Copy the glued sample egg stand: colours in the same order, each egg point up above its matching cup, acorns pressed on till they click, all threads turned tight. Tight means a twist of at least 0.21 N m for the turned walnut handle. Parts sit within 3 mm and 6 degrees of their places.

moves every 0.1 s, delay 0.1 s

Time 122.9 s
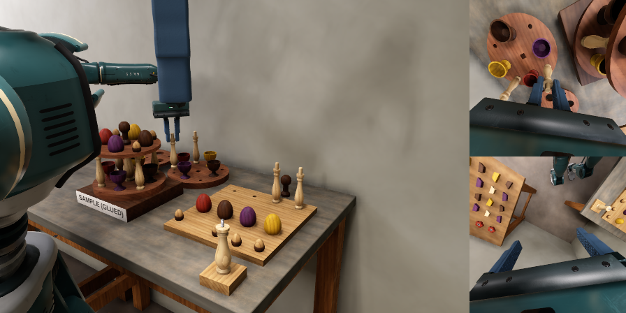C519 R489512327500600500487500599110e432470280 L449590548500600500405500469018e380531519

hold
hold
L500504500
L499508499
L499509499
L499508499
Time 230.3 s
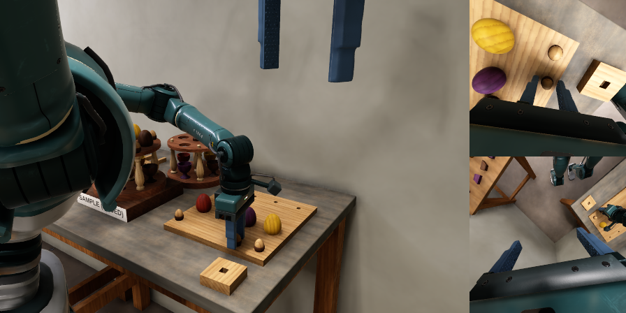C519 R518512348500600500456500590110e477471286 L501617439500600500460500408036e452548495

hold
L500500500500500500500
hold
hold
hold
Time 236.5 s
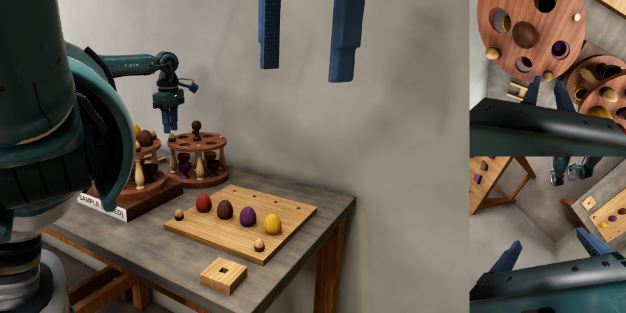C519 R518512348500600500456500590110e477471286 L448581549500600500460500408030e382528512

hold
hold
hold
hold
hold
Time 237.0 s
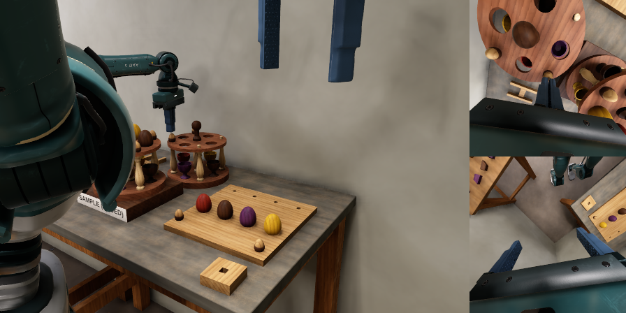C519 R518512348500600500456500590110e477471286 L448581549500600500460500408000e382528512

L500503500
L500508500
L500511500
L500511500
L499512500499500501500
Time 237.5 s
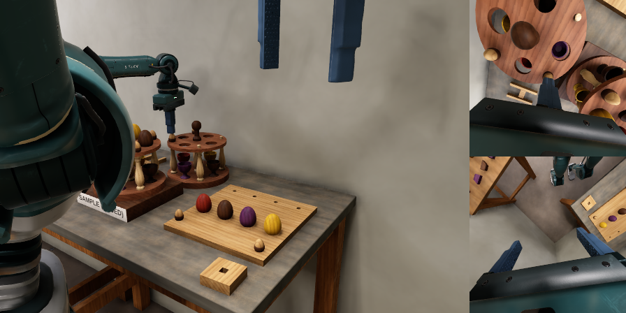C519 R517512348500600500456500590110e477471286 L448583549501600501460501408000e382528512

hold
L500508501
L500501501
L499497500500500501531
L500497500500500500500
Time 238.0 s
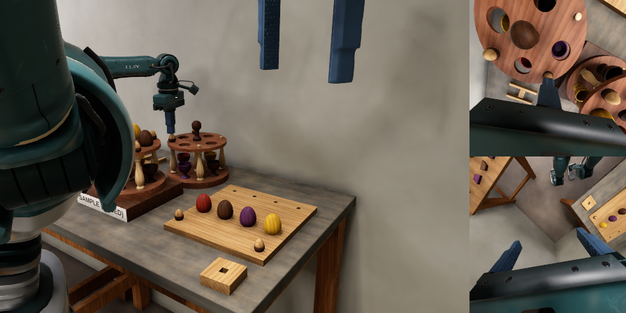C519 R518512348500600500456500590110e477471286 L448583549500600500460500408000e382528512

hold
hold
hold
hold
L500504500
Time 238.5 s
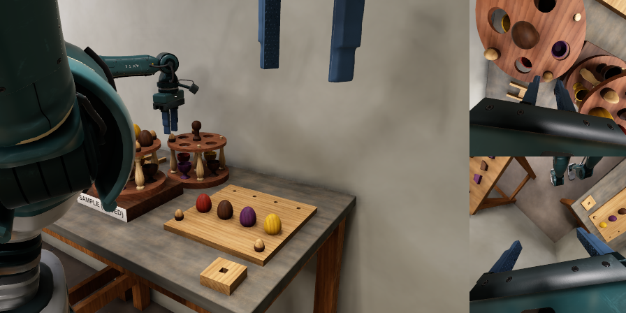C519 R518512348500600500456500590110e477471286 L448582549500600500460500408031e382528512

L500511500
L500515500
L500514500
L499510500
hold
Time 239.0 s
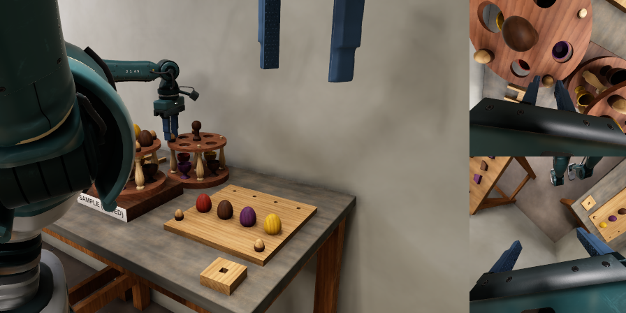C519 R518512348500600500456500590110e477471286 L448588549500600500460500408031e383529512

L500501500
L500500500500500500479
hold
L500500500
hold
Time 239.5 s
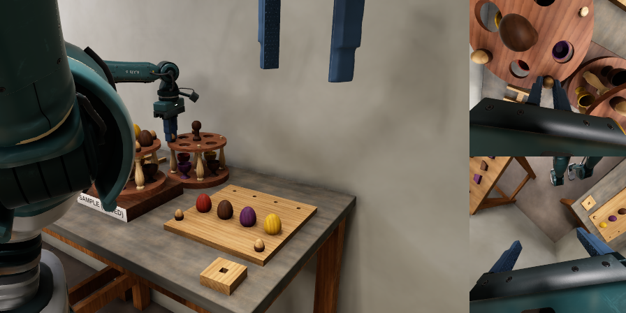C519 R518512348500600500456500590110e477471286 L448588549500600500460500408020e383529512

hold
L500499500
L500497500
hold
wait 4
L500500500
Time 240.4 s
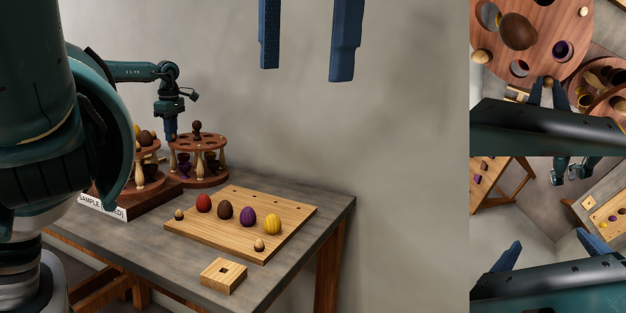C519 R518512348500600500456500590110e477471286 L448588549500600500460500408020e383529512

L500502500500500500512
hold
hold
hold
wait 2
Le500496501
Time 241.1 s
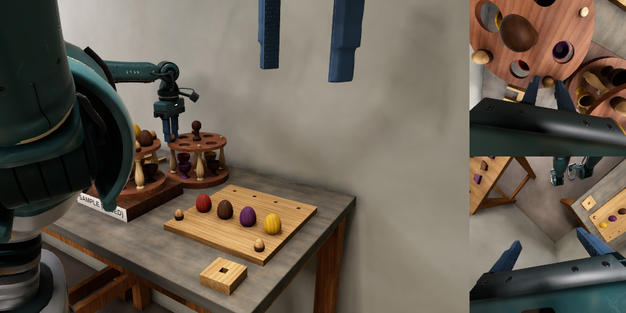C519 R518512348500600500456500590110e477471286 L448589549500600500460500408032e383529512

hold
Re500500499 Le500493500
hold
hold
Re500501500 Le501494500
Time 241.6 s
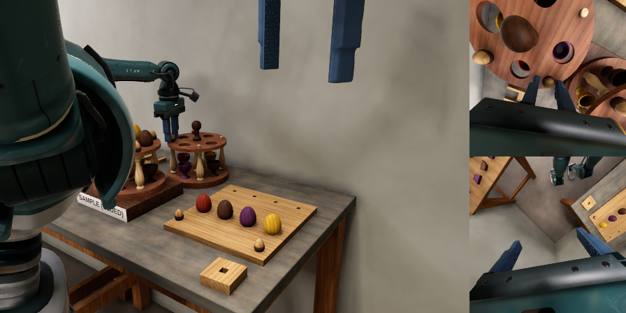C519 R518512348500600500456500590110e477471285 L448588549500600500460500408032e383527512

hold
Re500501500 Le501492500
hold
Le501494499
hold
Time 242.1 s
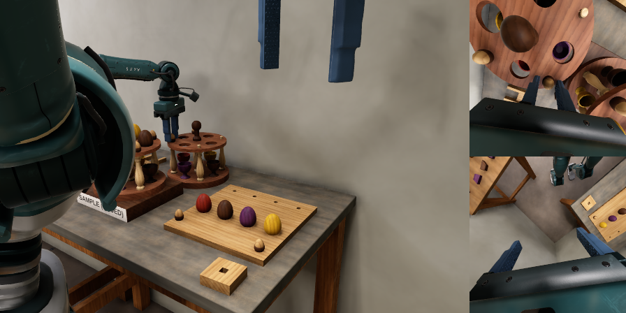C519 R518512348500600500456500590110e478471286 L448589549500600500460500408032e383523512

hold
hold
hold
L500489500
L502477497
L512473485
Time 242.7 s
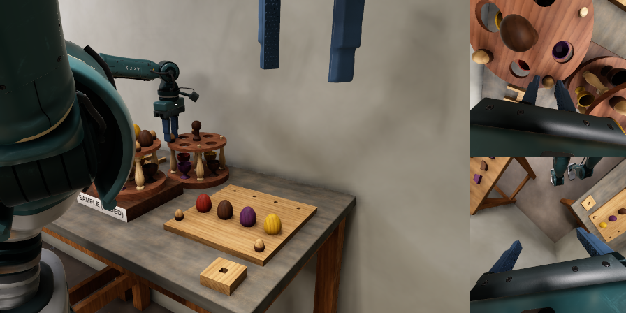C519 R518512348500600500456500590110e478471286 L448585549500600500460500408032e383522512

L523475471
L528485460
L528495453500500500503
L524503449
L521506447
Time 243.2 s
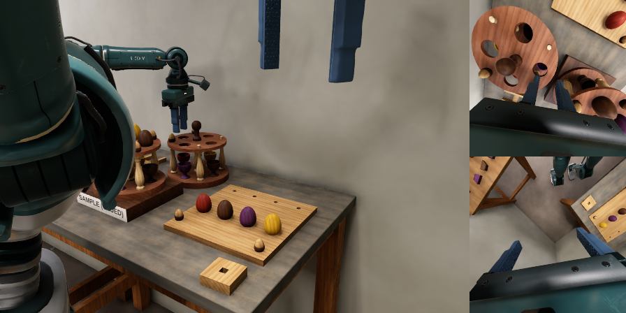C519 R518512348500600500456500590110e478471286 L460577530500600500460500408035e388520513

L517509446e513492501
L513511446e515492501
L508513446
L504516445
L501519446
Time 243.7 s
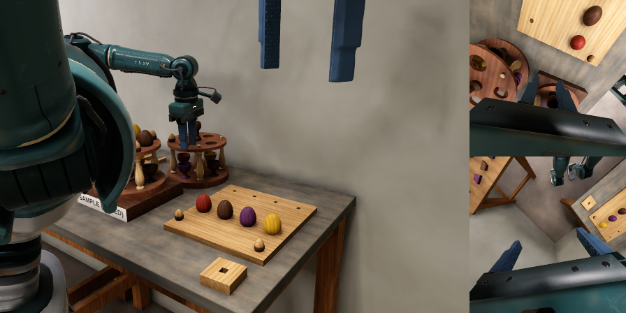C519 R518512348500600500456500590110e477471286 L468583501500600501460500408035e395517514

L497520447
L493523449
L490527453
L490530464
L492530476
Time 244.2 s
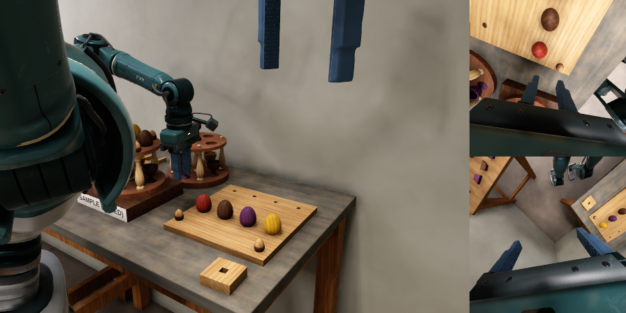C519 R518512348500600500456500590110e477471286 L465596474500600501460500408035e407518514

L495527487e511513501
L498521496
L500512500
hold
hold
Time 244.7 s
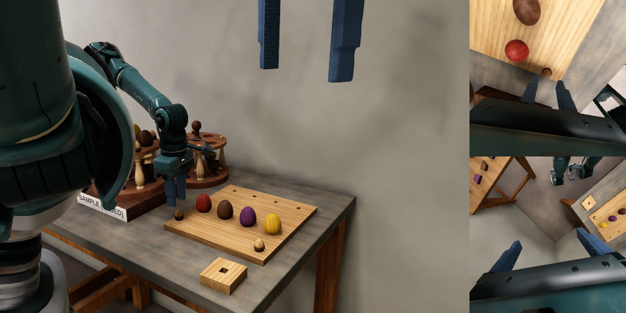C519 R518512348500600500456500590110e478471286 L463607470500600500460500408035e411523515

hold
hold
L501507501
L501514501
L500519500
L501519500
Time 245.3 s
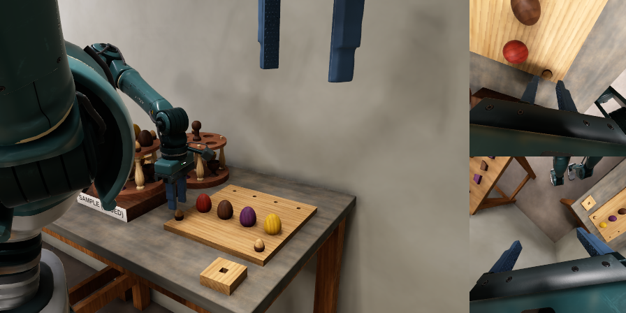C519 R518512348500600500456500590110e478471286 L463610470500600500460500408035e412525515

Re500500501 L500517500e502513500
L500513500e499513500
L500507500
hold
hold
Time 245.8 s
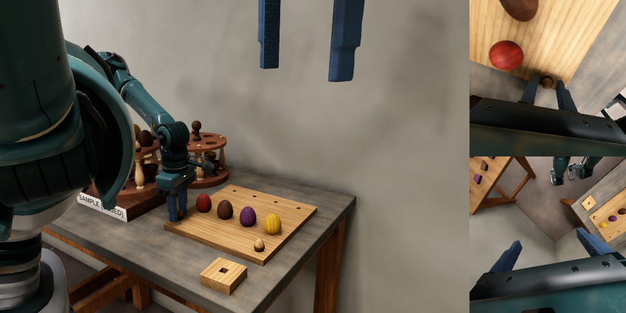C519 R518512348500600500456500590110e477471286 L463617470500600500460500408035e413529514

L500500500500500500475
hold
hold
hold
hold
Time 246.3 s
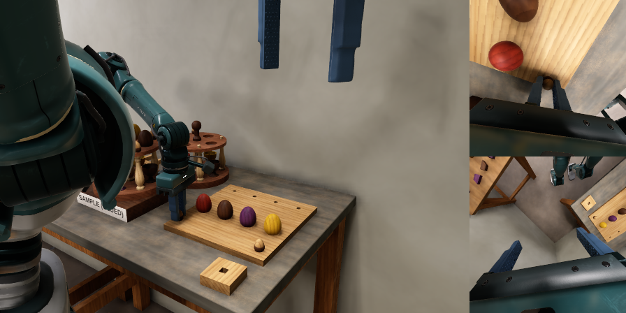C519 R518512348500600500456500590110e478471286 L463617470500600500460500408020e413529514

hold
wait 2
L500491503
L502481508
L506475519
L510472531
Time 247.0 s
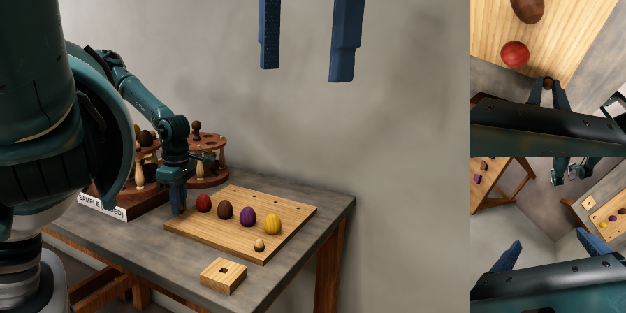C519 R518512348500600500456500590110e478471286 L465611474500600500460500408020e409526515

L512471540
L513472544
L513475545
L514476546
L514476547
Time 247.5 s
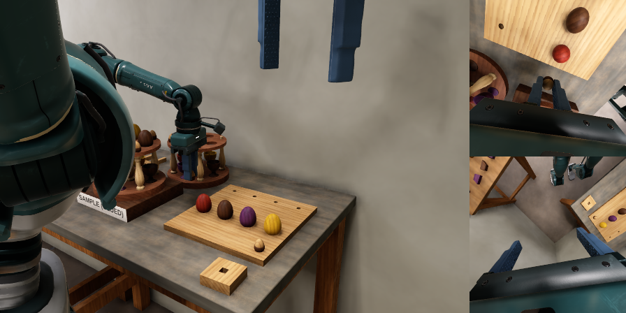C519 R518512348500600500456500590110e478471286 L471596497500600500460500408020e401522515

L514477547
L514477547
L514478547e510490499
L514480547
L515480548
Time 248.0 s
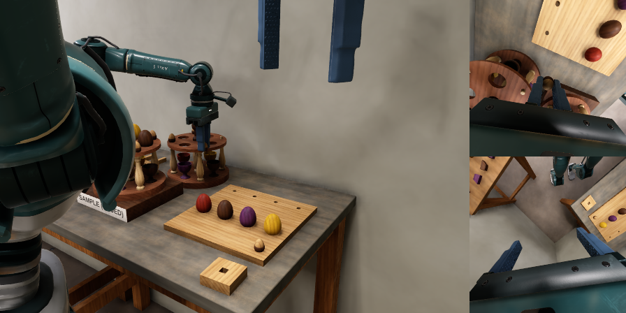C519 R518512348500600500456500590110e477471286 L479584522500600499460500408020e405518514

L515482549
L514485549
L514488549
L514493547
L512505539
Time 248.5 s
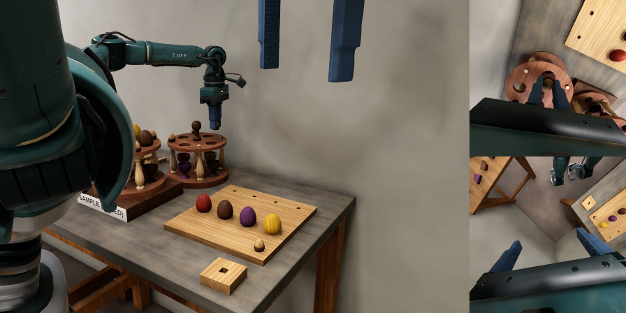C519 R518512348500600500456500590110e477471286 L486576548500600499460499408020e420517513

L509516528
L505520515
L502519505
L500512501
hold
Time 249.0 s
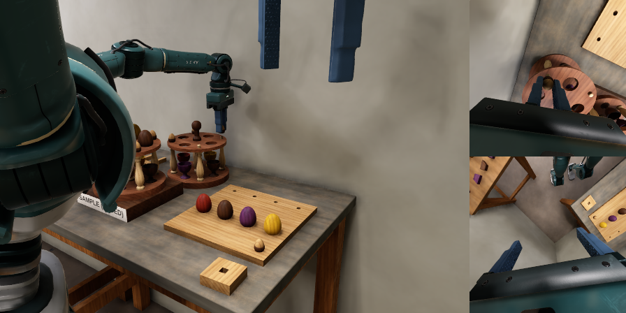C519 R518512348500600500456500590110e477471286 L489584556500600500460500408020e429522511

hold
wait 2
L500504500
L501507500
L501508499
L501507499
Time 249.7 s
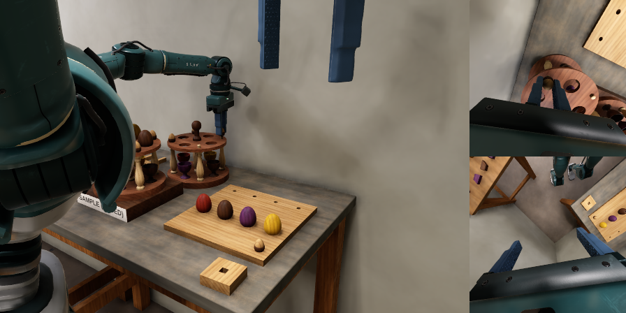C519 R518512348500600500456500590110e477471286 L489586556500600500460500408020e429523511

L500507500
L500508500
hold
hold
hold
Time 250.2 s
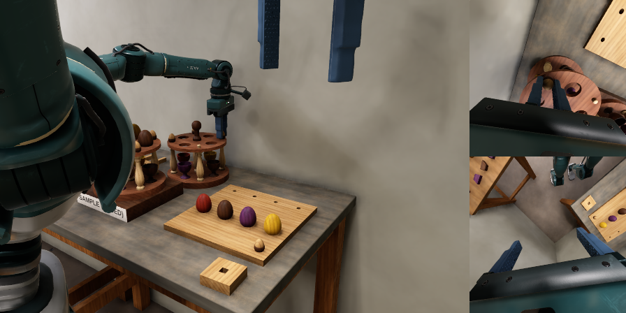C519 R517512348500600500456500590110e477471286 L489588556501600500460501408020e429524511

hold
hold
L500504501500500501510
hold
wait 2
L499494500
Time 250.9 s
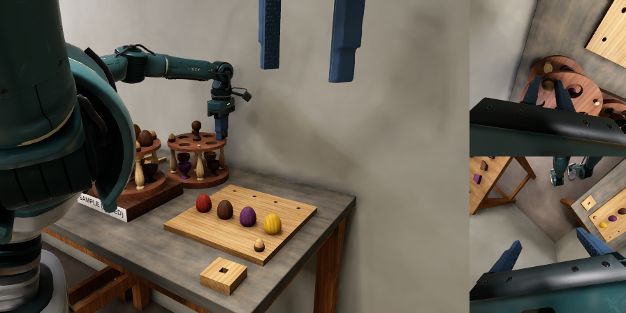C519 R518512348500600500456500590110e477471286 L489589556500600500460500408030e430524511

L500486500
L500482500
L500483500
L500488500
L500494500
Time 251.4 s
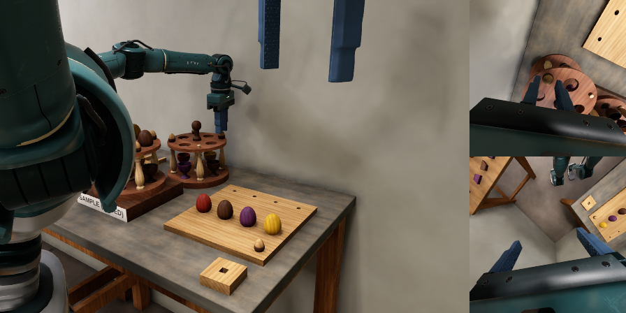C519 R518512348500600500456500590110e477471286 L489582556500600501460500408030e429521511

hold
hold
L500500500500500500470
hold
hold
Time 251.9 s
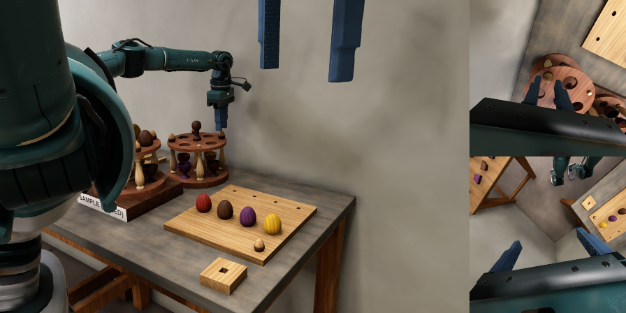C519 R518512348500600500456500590110e477471286 L489581556500600500460500408018e429521511

hold
hold
hold
L500503500
L500508500
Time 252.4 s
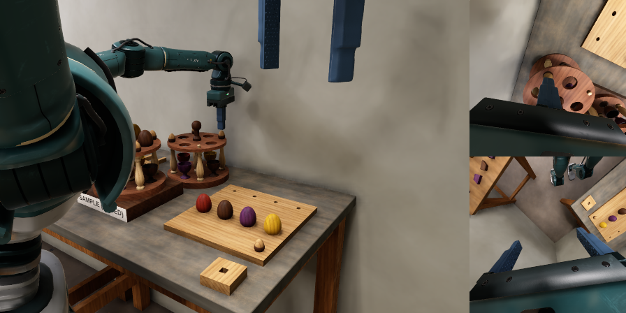C519 R518512348500600500456500590110e477471286 L489582556500600500460500408000e429521511

L500511500
L500512500
L499513500
hold
L499509501
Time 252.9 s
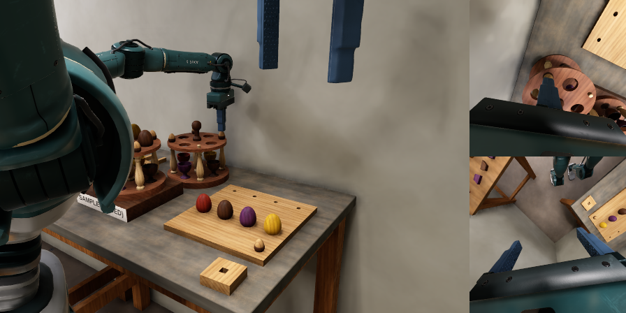C519 R517512348500600500456500590110e477471286 L489583556501600501460501408000e429522511

L499502501
L500498500499500501531
L500498500499500500500
hold
hold
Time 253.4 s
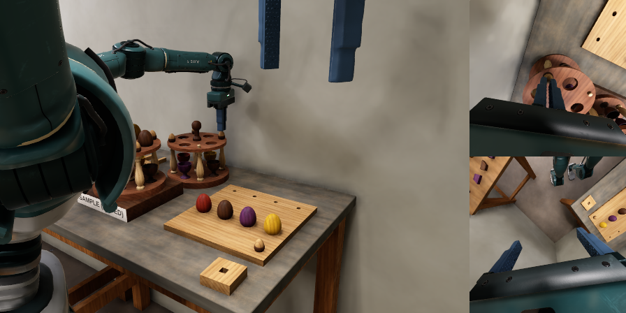C519 R518512348500600500456500590110e477471286 L489582556500600500460500408015e429522511

hold
hold
hold
hold
L500504500
L500511500
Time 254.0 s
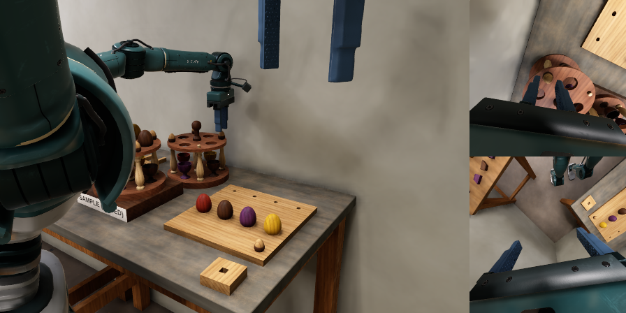C519 R518512348500600500456500590110e477471286 L489583556500600500460500408031e429522511

L500515500
L500514500
L500510500
hold
L500501500
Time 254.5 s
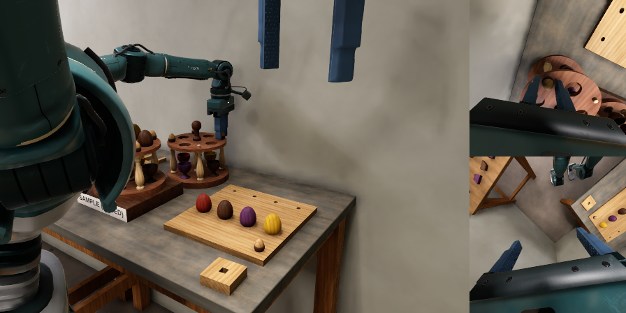C519 R518512348500600500456500590110e477471286 L489588556500600500460500408031e430525511

L500500500500500500479
hold
hold
hold
hold
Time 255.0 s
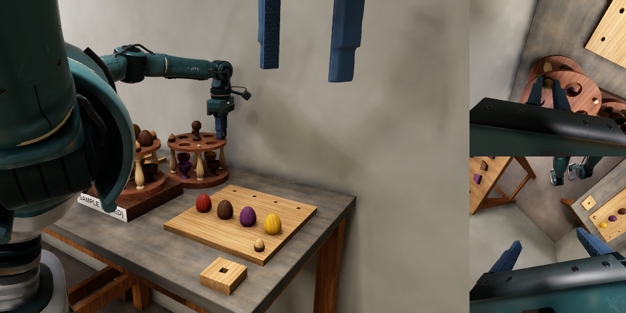C519 R518512348500600500456500590110e477471286 L489588556500600500460500408020e430525511

L500499500
L500498500
L500497500
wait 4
L501500499
L501501499500500500512
L501502500
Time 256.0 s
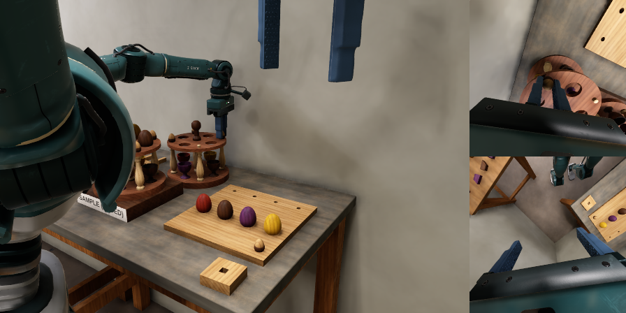C519 R518512348500600500456500590110e477471286 L489588556500600500460500408025e430524511

hold
L499501500
hold
hold
hold
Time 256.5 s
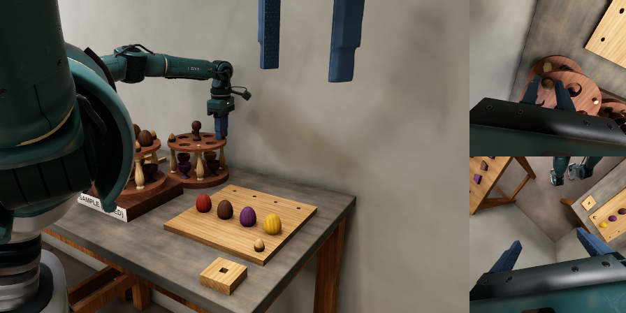C519 R518512348500600500456500590110e477471286 L489588556500600500460500408032e430525511

L500489500
L500477498
L503468488e492480501
L505466476
L508472463
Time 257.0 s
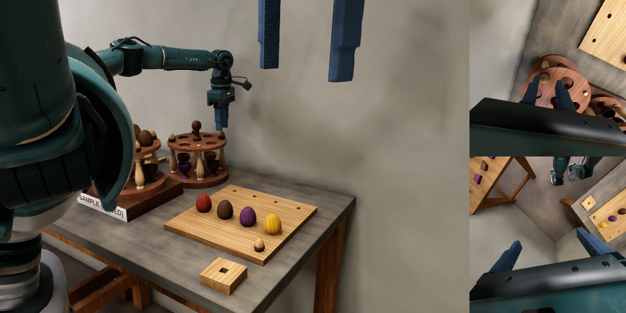C519 R518512348500600500456500590110e477471286 L490576551500600500460500408032e426517511

L509483453500500500500
L510491447
L510497446500500500503
L511502446
L511505446
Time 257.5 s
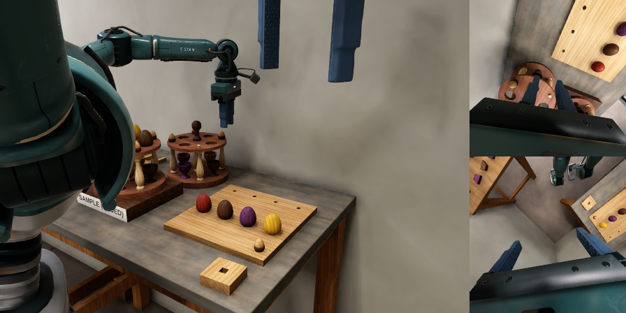C519 R518512348500600500456500590110e477471286 L495572524500600501460501408035e421514512

L511506447e509496497
L511508447e511496496
L511509446e515497495
L510510446e518498494
L510511447e521497492
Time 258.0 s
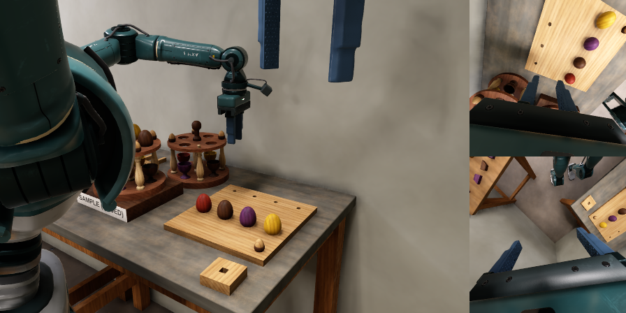C519 R518512348500600500456500590110e477471286 L501576495500600501460500408035e428512510

L511512448
L511514448
L510515448
L510516449
L510516449
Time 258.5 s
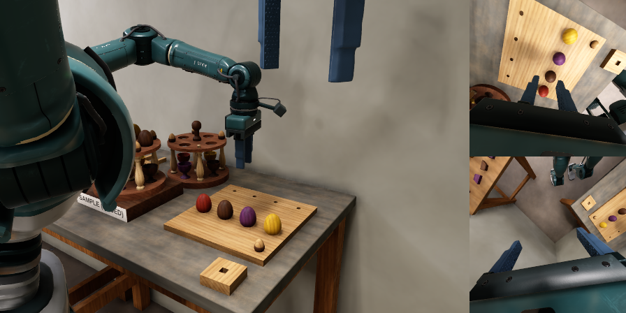C519 R518512348500600500456500590110e477471286 L507584467500600500460500408035e443513503

L510518450
L510520450e532505476
L510523452
L509526455
L506528464
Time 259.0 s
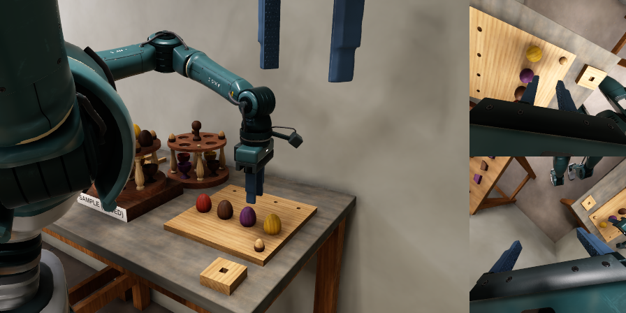C519 R518512348500600500456500590110e477471286 L512596441499600500460500408035e461517490

L504528476
L502525488
L501520497
L501511500
hold
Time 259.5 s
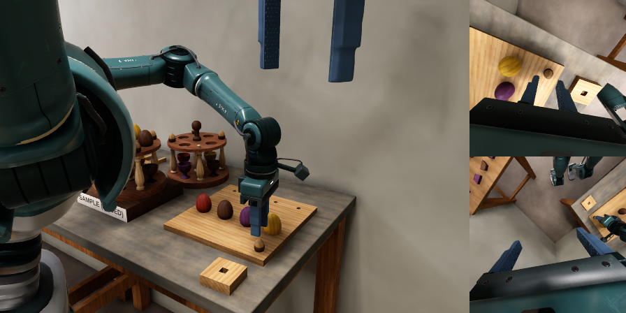C519 R518512348500600500456500590110e477471286 L514607434499600500460500408035e466524484

hold
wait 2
L499506499
L499513498
L499518498
L500518499
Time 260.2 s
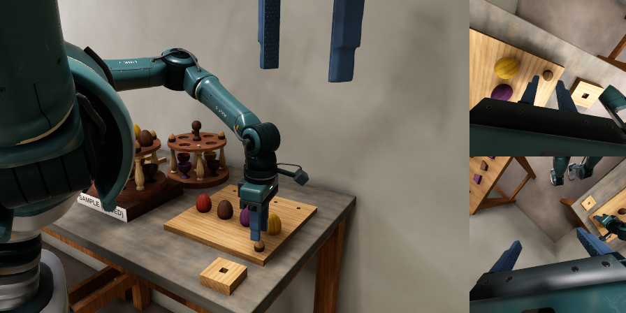C519 R518512348500600500456500590110e477471286 L513611434500600500460500408035e466527484

L500516500
L500512500
L499507500
hold
hold
